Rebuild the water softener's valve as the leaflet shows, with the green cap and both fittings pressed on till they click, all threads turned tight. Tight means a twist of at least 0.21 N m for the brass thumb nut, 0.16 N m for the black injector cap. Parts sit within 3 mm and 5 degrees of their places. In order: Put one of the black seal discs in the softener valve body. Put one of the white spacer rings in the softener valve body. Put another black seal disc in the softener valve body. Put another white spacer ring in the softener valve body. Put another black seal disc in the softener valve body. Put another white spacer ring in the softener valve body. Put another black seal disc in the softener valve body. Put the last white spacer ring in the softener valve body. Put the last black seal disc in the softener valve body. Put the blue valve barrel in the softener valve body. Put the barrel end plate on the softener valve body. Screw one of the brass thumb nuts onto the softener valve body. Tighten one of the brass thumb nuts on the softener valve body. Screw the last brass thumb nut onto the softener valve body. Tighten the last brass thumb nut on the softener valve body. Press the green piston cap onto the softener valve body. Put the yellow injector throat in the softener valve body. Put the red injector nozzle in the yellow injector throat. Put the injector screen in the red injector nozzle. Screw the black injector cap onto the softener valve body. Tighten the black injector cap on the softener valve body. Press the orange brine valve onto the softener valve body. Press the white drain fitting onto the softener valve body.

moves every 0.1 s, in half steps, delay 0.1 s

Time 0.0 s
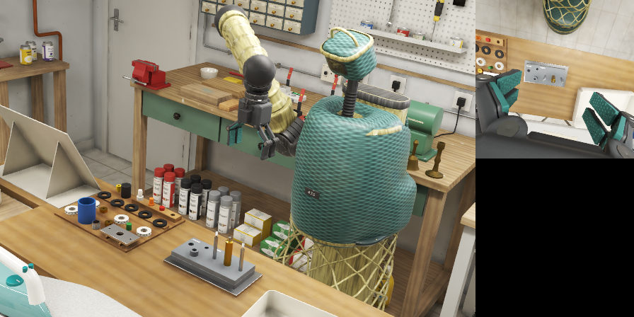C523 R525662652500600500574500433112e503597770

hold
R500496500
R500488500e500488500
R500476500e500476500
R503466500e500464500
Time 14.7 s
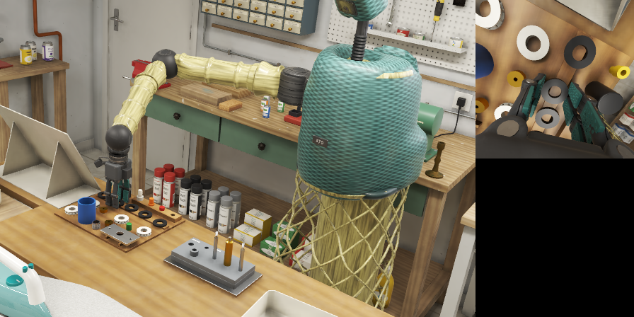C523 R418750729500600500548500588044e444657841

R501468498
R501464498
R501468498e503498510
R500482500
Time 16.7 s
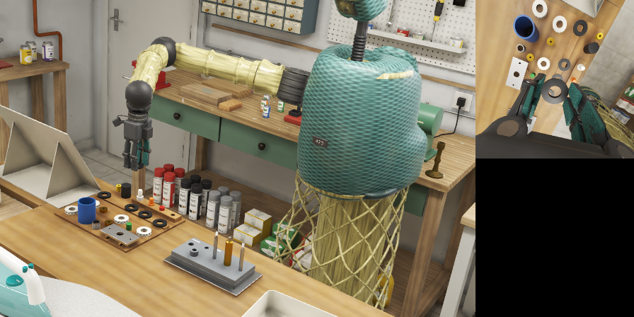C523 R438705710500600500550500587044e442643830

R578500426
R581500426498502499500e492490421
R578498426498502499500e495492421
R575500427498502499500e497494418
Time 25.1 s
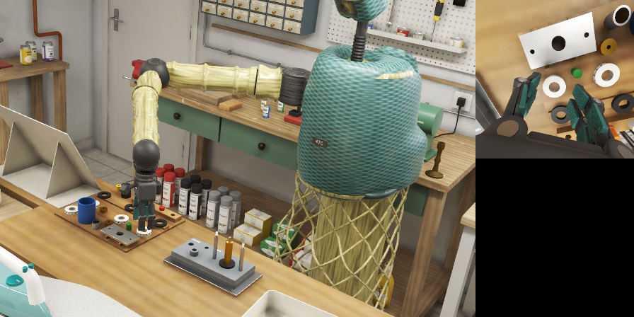C523 R447744686500600500464500593060e438657803

hold
hold
hold
R501498498
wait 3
R504518501
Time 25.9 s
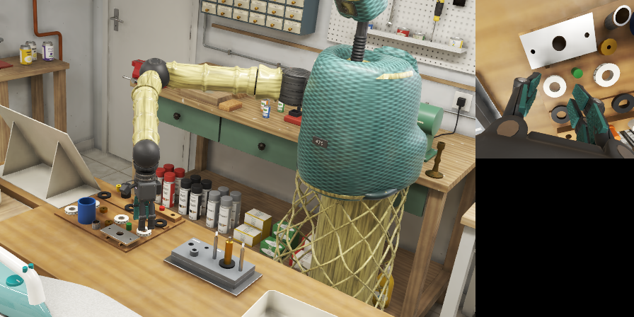C523 R447744686500600500464500593060e438657803

R506536502
R503536502
R500526500
R500514500
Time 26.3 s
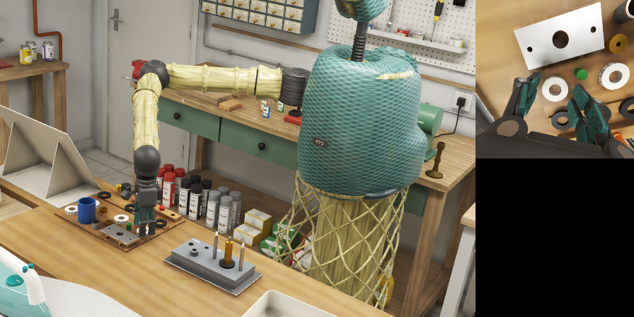C523 R448750686500600500464500593060e438659802

hold
hold
R503498500500500500481
hold
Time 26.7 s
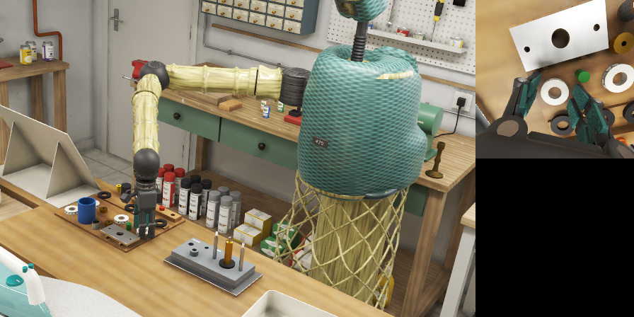C523 R448751686500600500464500593060e438659801

hold
hold
R500496500
R500484500500500500494e500502503
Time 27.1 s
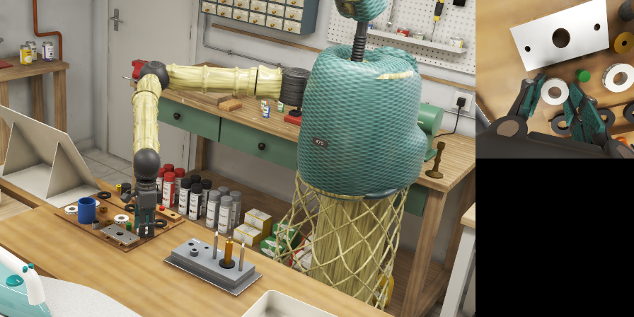C523 R448751686500600500464500593045e438659801

R500470500
R502466501
R503468500
R501482498
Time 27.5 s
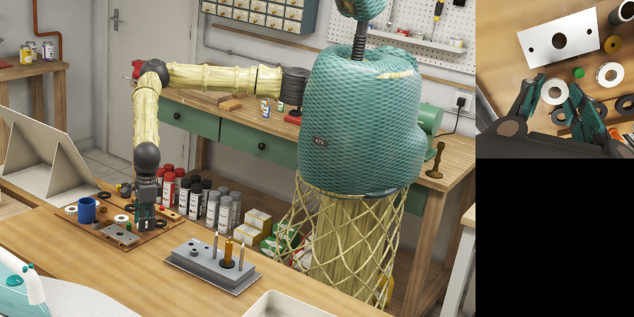C523 R448745687500600500464500593045e438658803

hold
hold
R501498498
hold
